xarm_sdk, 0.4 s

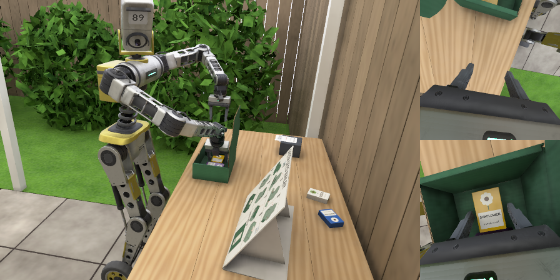R 430 66 25, -3 42 -91, 100 7 0, 74. L 376 258 172, 0 0 -100, -100 -7 0, 70. Base. Camera 751 -1349 749, -23 89 -39, 96 27 5
right.set_servo_cartesian([430.1, 66.2, 25.3, 179.9, -25.0, 93.9])
right.set_gripper_position(573)
left.set_servo_cartesian([375.7, 258.2, 172.0, 179.9, -0.2, -86.0])
left.set_gripper_position(543)
base.move(0.0, 0.0, 0.0)

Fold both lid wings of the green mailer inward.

right.set_servo_cartesian([429.8, 65.8, 30.3, 179.9, -24.9, 93.9])
left.set_servo_cartesian([381.9, 254.5, 180.5, 179.8, -0.9, -86.0])
